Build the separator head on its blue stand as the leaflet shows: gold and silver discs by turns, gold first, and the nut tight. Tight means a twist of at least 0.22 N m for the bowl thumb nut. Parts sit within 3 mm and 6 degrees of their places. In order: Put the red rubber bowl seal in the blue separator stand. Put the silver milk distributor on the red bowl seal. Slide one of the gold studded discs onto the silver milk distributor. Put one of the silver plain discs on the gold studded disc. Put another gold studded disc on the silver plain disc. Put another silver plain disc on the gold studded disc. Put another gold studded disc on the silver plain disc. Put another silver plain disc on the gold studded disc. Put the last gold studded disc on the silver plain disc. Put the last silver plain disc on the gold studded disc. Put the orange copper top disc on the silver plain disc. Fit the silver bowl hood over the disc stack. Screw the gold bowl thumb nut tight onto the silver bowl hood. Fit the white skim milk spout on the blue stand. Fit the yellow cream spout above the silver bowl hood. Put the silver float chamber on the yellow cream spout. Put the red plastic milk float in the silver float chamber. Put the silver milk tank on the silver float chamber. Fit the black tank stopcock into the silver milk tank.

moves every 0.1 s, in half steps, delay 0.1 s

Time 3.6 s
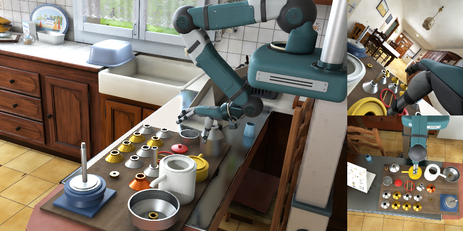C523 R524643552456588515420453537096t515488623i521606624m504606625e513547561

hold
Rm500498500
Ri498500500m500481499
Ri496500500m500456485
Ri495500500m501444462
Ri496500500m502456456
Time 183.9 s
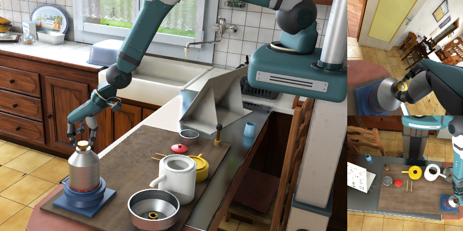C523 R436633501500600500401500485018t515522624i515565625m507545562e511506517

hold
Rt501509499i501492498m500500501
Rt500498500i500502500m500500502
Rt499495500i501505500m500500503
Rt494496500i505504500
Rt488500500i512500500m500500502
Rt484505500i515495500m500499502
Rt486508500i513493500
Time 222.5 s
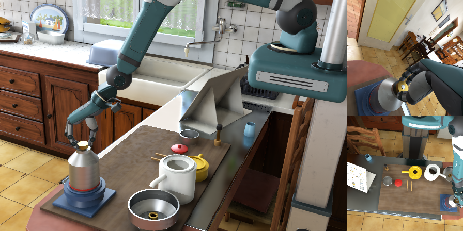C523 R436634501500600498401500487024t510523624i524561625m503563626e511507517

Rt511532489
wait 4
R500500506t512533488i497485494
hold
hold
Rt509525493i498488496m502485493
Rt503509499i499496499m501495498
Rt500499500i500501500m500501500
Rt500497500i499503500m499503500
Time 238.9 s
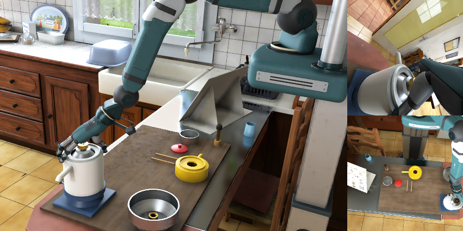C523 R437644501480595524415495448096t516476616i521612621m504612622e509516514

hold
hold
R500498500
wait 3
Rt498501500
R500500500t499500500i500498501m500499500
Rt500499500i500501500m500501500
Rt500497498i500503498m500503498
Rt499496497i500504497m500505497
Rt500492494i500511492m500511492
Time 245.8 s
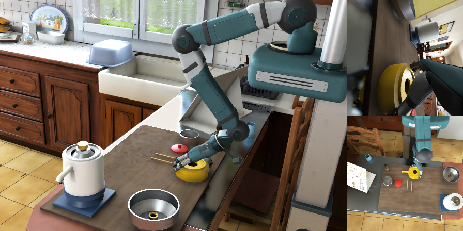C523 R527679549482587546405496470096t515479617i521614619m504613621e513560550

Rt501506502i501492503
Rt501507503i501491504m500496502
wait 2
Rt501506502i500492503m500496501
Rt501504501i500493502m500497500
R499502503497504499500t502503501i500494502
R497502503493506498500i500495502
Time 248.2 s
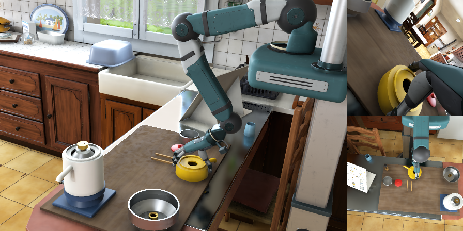C523 R526679549497600509403495523096t515479617i521614620m504613622e513552556

hold
hold
Rt500504502i499496502m501496501
Rt500507503i499494502m501495501
hold
Rt499509503i499492503m501493502
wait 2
R500490500
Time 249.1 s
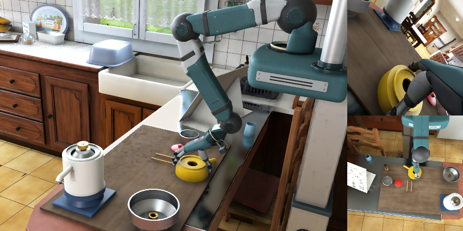C523 R526679549497600509403495523096t515481619i521613620m504613622e513552556

R497482499
R490470495499498498500
R479460488500494500500
R465448482500488500500
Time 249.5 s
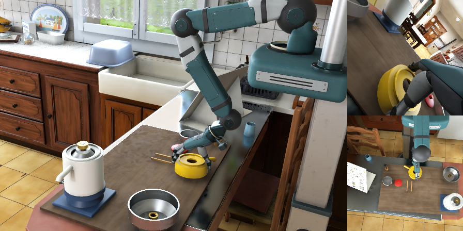C523 R525674548498600508402496522096t515481619i521614620m504613623e512549556

R454444475500486500500
R446444471500484500500
R443446468500484500500
R439450468500484500500
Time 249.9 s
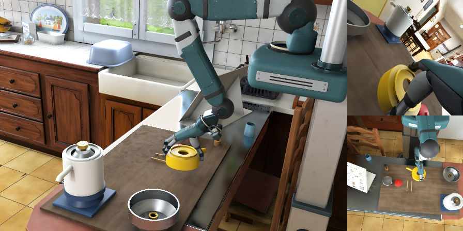C523 R515663543496600508401495512096t516481619i521614620m504613623e508535549

R438450466500486500500
R438452466500486500500
R438452466500488500500
R436452466500488500500t498507502m501492502
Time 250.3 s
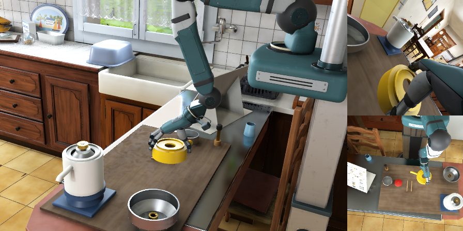C523 R503654536496600508400496501096t516481619i521614620m504613623e508520540

R438454466500488500500
R438454466500490500500
R436454464500490500500
R436454464500490500500
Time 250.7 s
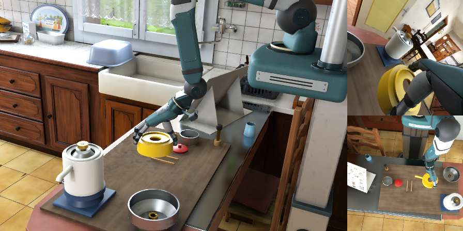C523 R490644530495600507400496493096t515481619i521614620m505613623e510507533

R436454466500490500500
R438454466500492500500
R438454464498492501500
R436456464498492501500
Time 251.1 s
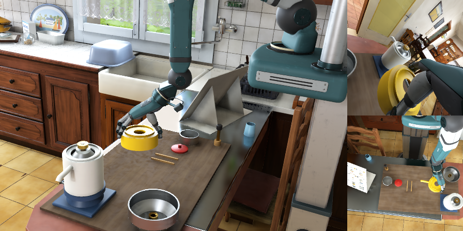C523 R477635523495600507401496487096t515481619i521614620m505613623e514497527

R434458465500492500500
R433460463501492502500
R433464463499494503500
R431466462498494501500
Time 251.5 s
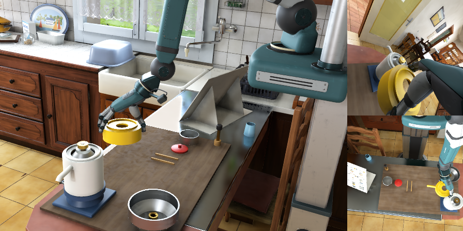C523 R464627515494600507402496482096t515481619i521614620m505613623e517491523

R429470462500494500500
R429478462500494500500
R429486462500494500500
R433494463500494500500
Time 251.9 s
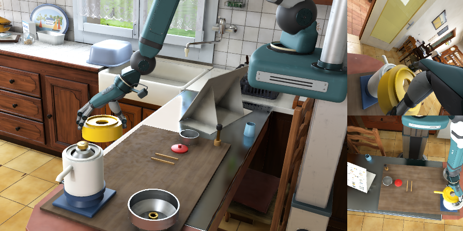C523 R449622508495600506403496478096t515481619i521614620m505613623e518491520

R441502467
R453506473499496503500
R469508483
R485504492
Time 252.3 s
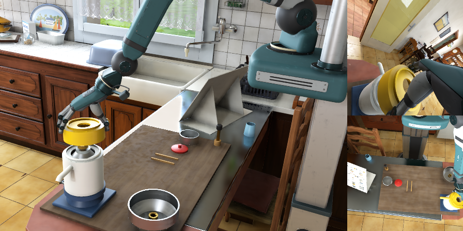C523 R438623502494600506403496475096t515481619i521614620m505613623e515497517

hold
R500498500
hold
R500500500t499506502i499493503
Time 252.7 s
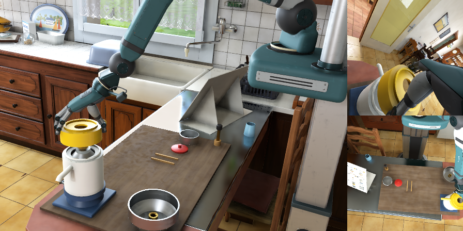C523 R437623501494600506403495475096t515481619i521614620m505613623e515498517

R502504499504496499500t499504501m500493501
R503510497506492500500t499503501i499494503m500494501
R503526497506492500500
R502540499t499502501i499494502
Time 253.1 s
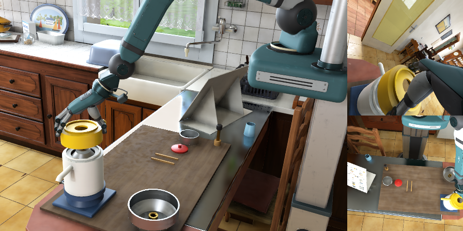C523 R437625500493599508404496471096t515480619i521614620m504612623e514499516

R502544499m501495501
R500538500
R502526499
R502520499t499503501
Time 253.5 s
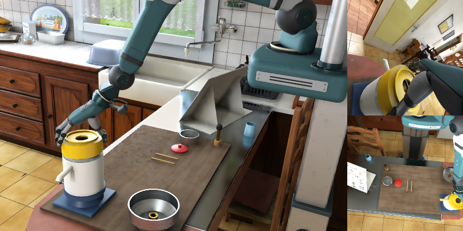C523 R437634500494599509405497470096t515479618i521613620m505612623e511507515

Ri500496502
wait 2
Ri499495502
R502502499t497502501i499496502m500497501
Rt500501500i500499500m500499500
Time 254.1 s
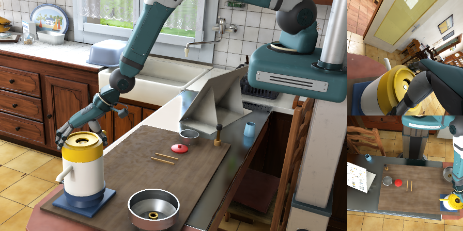C523 R437635500493599509405496470096t515479618i521614620m504612623e511508515

Rt500499499i500501499m500501499
Rt500498498i500503498m500503498
Rt501495497i500505497m500505497
Rt500490493i500510492m500511491
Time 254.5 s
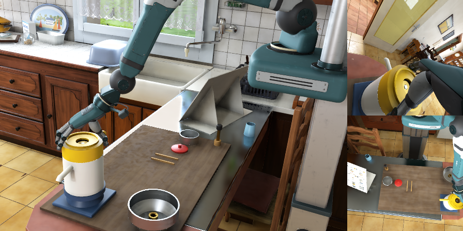C523 R437635500493599509405496470096t515477617i522616619m504615621e511508515

Rt499492494i500507494m500509493
Rt499497497i500504496m500505495
hold
Rt501502502
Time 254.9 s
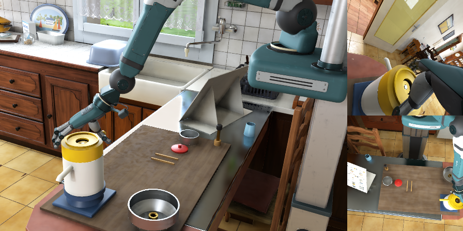C523 R437635500494599509405497470096t515469611i522623612m504624614e511508515

Ri500499501
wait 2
R500480500t500503502i500494504m500494504
R501460502t500510506i500488508m500488508
R507442508500502500500t500511506i500488508m500488508
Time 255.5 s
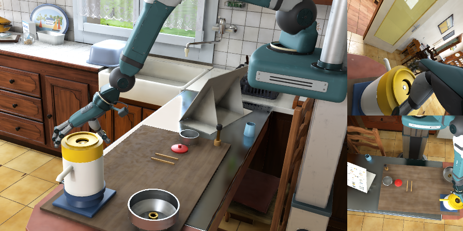C523 R437633500493599509405496470096t515472614i522620615m504621616e511507515

R518438522500504500500t500509505i500488507m500488507
R535452548500508500500t500505503i500495503m500496503
R553474571500512500500t500503502i500495503m500496503
R564498584499518498500t500505503m500498502
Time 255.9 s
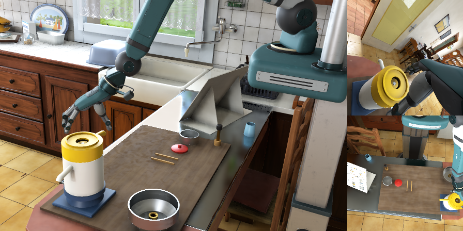C523 R442622507494599509404496474096t515483620i521608623m504609624e516496518

R565512590497522497500t500501500i500496501m500496501
R566522592495524497500t500503500i500495502m500496501
R566526592495526497500t500503501i500501500m500499500
R566530592495528497500t500503502i500501500m500501500
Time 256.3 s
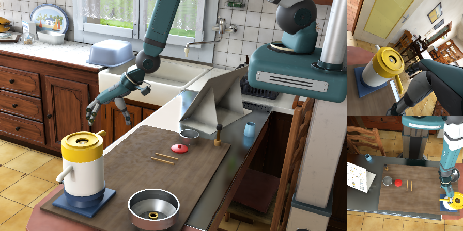C523 R456625524496600507401496489096t515486621i521604625m504605626e517491527

R566532592495528497500i500502500
R568532591495530497500
R569534593494532500500t500501500
R569534593494532500500t500499500
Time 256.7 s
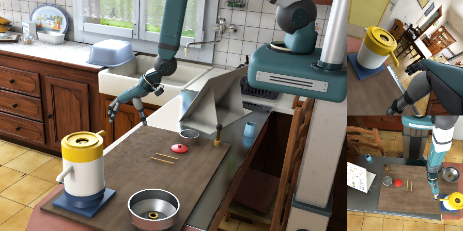C523 R469631542498600503400498510096t515489623i521605625m504606625e517492537

R566532592494532500500
R566532592494534500500
R567532594494534500500
R571534593494536502500
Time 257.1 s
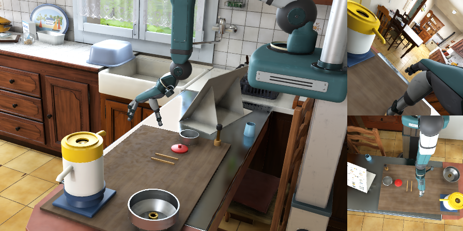C523 R482638559497600498406498533096t515487623i521604625m504606625e517497551

R569534593494536502500
R568536591494536502500
R568538591496536501500
R569540589497538503500
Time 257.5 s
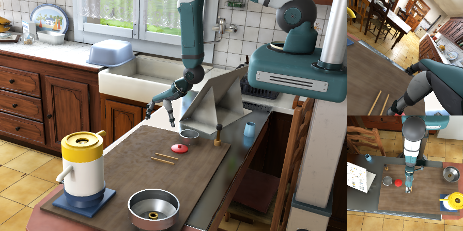C523 R498646579495600495419499559096t515487623i521604625m504606625e522506570

R567542589495538504500
R567546588495538504500
R567550588497538503500
R567552583497536503500
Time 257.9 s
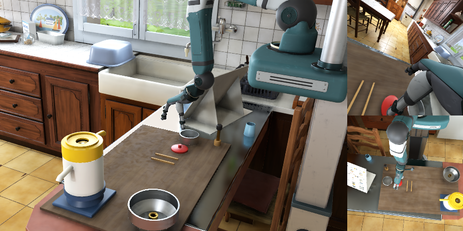C523 R509654594491599493435500576096t515487623i521604625m504606625e527513582

R567556581497534503500
R562556579499530503500
R557556572501524502500
R546546556502518499500
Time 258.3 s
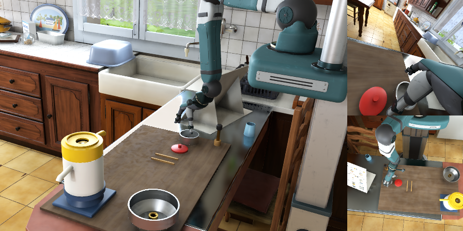C523 R521665610487599493454500589096t515487623i521604625m504606625e537525595

R534532539502512499500
R518516522
hold
hold
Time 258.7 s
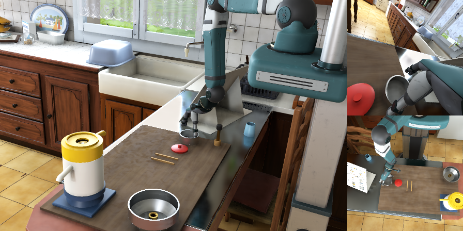C523 R526671616487599495461500592096t515487623i521604625m504606625e544532600

R501500502500500500500
hold
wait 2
R500498500
hold
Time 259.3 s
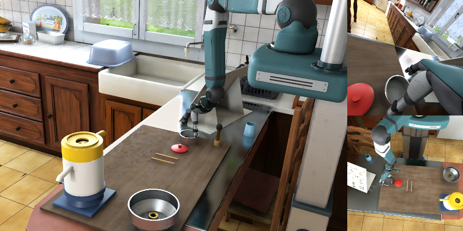C523 R526671617487599495461500592096t515487623i521604625m504606625e544532600

hold
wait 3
R502516499
R502530499
R502538499
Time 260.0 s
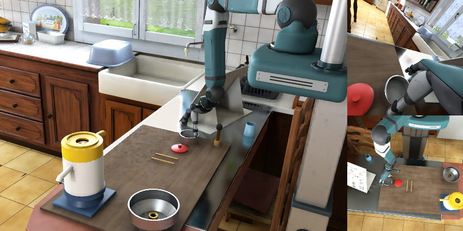C523 R527672617487599495461500592096t515487623i521604625m504606625e544533600

R501534502
R502522499
R500508500
hold
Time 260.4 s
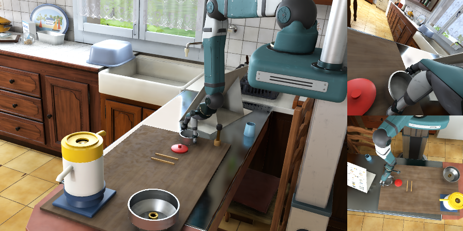C523 R527679617487599495461500592096t515487623i521604625m504606625e544539600

hold
Rt500511502i500494501m500494500
Rt500517502i500488501m500488500
Rm500488500
Rt500501500i500505498m500488500
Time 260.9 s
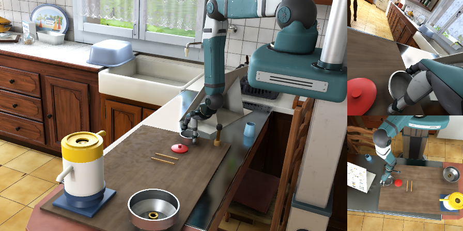C523 R527679617487599495461500592089t516496625i521599627m504601625e544539600

Rt499500500i500505499m499500500
Rt500505501i499498501m500499500
Rt500514502i499492502
Rt501516501i499490502m501496500
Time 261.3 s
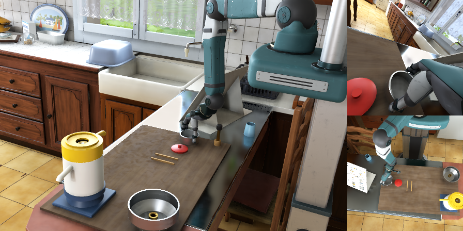C523 R527679617487599495461500592086t515497624i521600625m504596625e544539600

Rt500513501i500493501m501494500
hold
Rm500494500
hold
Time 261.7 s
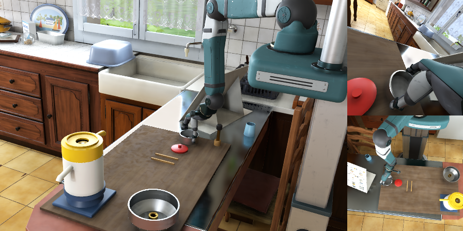C523 R527679617487599495461500592082t515500625i521597626m504597625e544539600

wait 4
R500490500
R499480498
R492470490500496500500
R484462478500494500500
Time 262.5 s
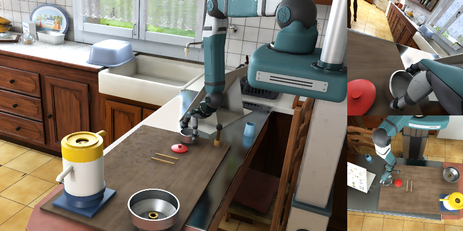C523 R527676616487599495461500592082t515500625i521597626m504597625e544538600

R471452463500488500500
R460448450500484500500
R453450442500480500500
R450452437500480500500
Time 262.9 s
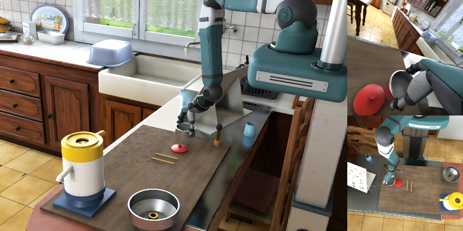C523 R520667609488599494452500588082t515500625i521597626m504597625e539529597

R446454433498478501500
R444456432498478501500
R443458430500476500500
R445458430500476500500
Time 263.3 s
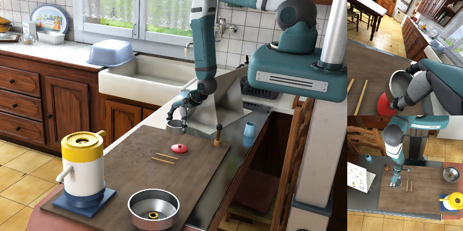C523 R510657596489599492439500580082t515500625i521597626m504597625e530519587

R445458430500476500500
R443460430498476501500
R443460428498476501500
R445460428498478501500
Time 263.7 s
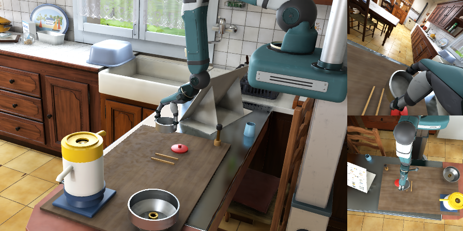C523 R499649582491599490427500568082t515500625i521597626m504597625e523511575

R445460428498478501500
R445460430500478500500
R445458430500478500500
R445458430500478500500
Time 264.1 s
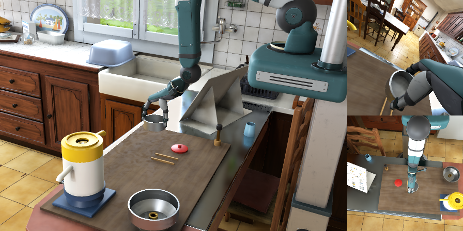C523 R487640566492599489416500554082t515500625i521597626m504597625e519500559

R445460428500478500500
R445460428500480500500
R445460428498480501500
R445458428498482501500
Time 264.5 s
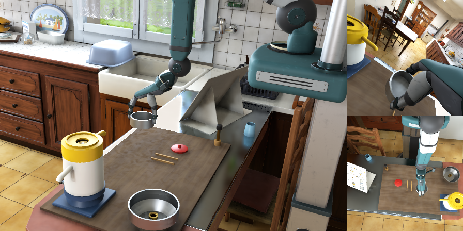C523 R477633554494599488410500543082t515500625i521597626m504597625e518495550

R446460427500482500500
R445462428500482500500
R445464428500482500500
R445466428500484500500
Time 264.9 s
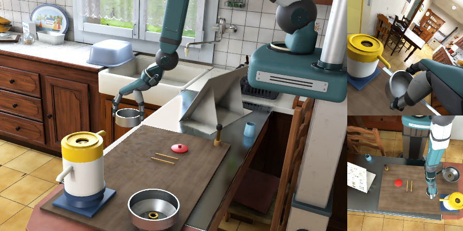C523 R466625540496599487405500530082t515500625i521597626m504597625e519489540

R444470426500484500500
R444474426500484500500t501511501i499493501m501494500
R443480424500484500500
R443484424498486501500
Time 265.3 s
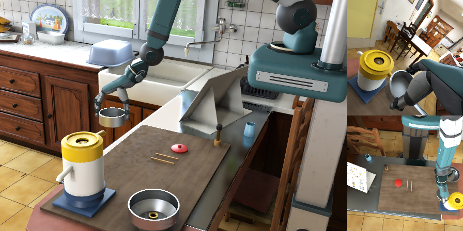C523 R455619525498599487402500519082t515500625i521597626m504597625e520487531

R443490422498486501500
R443496424501486502500
R448504433501488502500
R455508441500490500500
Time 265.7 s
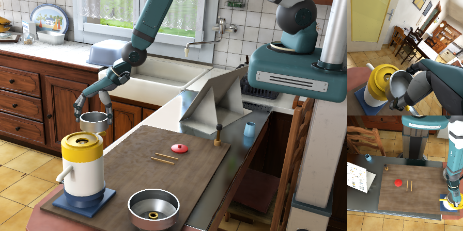C523 R443618510499599486400500509082t516500625i521597626m504597625e518490523

R469508456498494501500
R479508469499496503500
R489504485
R496502493500498500500
